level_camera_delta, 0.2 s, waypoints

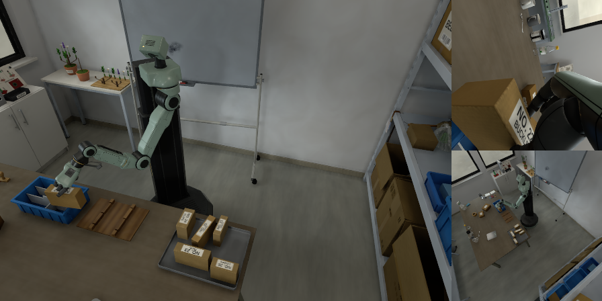R -836 1094 1040, -60 79 10, -17 0 -99, 35, tips 19 18 149, 20 91 150, 8 54 76, -14 52 67. Base. Camera 1334, 1 62 79, 100 -2 0

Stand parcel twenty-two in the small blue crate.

R449497513500503501485t500516498i502485498m500499501r500499501 B500500500
